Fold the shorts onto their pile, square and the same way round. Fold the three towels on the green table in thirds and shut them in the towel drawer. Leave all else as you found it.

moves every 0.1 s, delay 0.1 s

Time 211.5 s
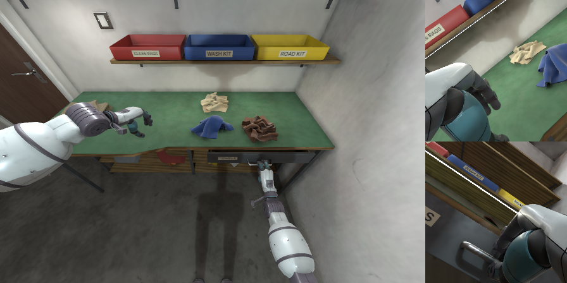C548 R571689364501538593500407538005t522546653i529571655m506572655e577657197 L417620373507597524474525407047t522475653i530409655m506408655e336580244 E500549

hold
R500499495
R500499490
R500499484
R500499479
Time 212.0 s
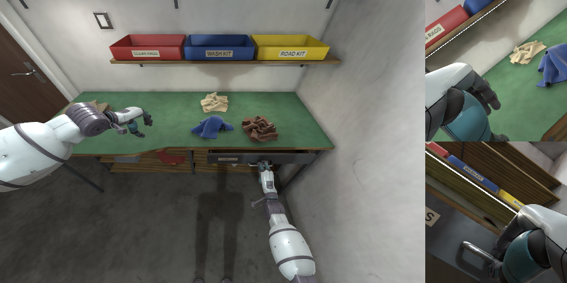C548 R571689362501538593500407538005t522546653i529571655m506572655e577656196 L417620373507597524474525407047t522475653i530409655m506408655e336580244 E500549

R500499476
R500499475
R500499475
R500499475
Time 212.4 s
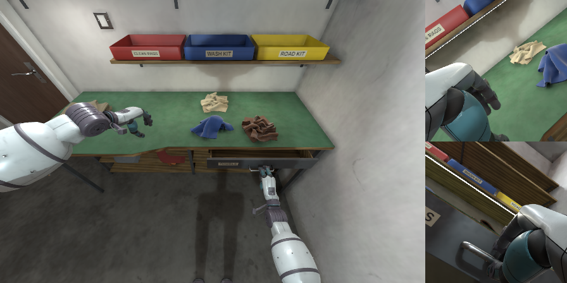C548 R571689353501538593500407538005t521546653i529571655m506571655e577655188 L417620373507597524474525407047t522475653i530409655m506408655e336580244 E500549

R500499474
R501499474
R501499475
R500499475
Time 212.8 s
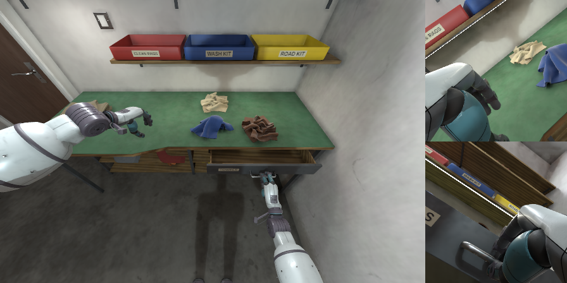C548 R571689343501538593500407538005t522546653i529571655m506571655e578652179 L417620373507597524474525407047t522475653i530409655m506408655e336580244 E500549

R500499475
R501499475
R501499475
R501499475
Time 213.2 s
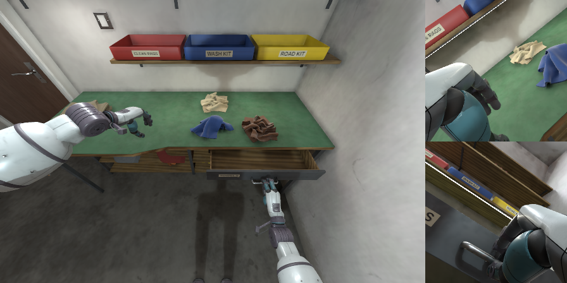C548 R571689333501538593500407538005t522546653i529571655m506571655e578649170 L417620373507597524474525407047t522475653i530409655m506408655e336580244 E500549

R501499476
R501499478
R501499482
R501499487
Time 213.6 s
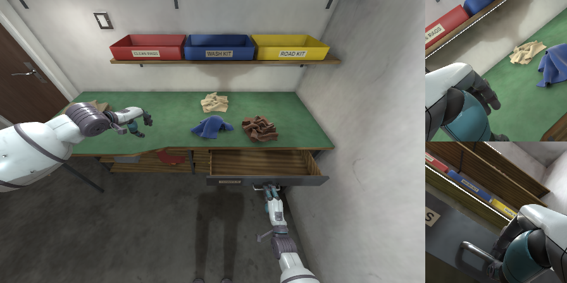C548 R571689324501538593500407538005t522546653i529571655m506571655e578646163 L417620373507597524474525407047t522475653i530409655m506408655e336580244 E500549

R501499492
hold
R501499498
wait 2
R501499497
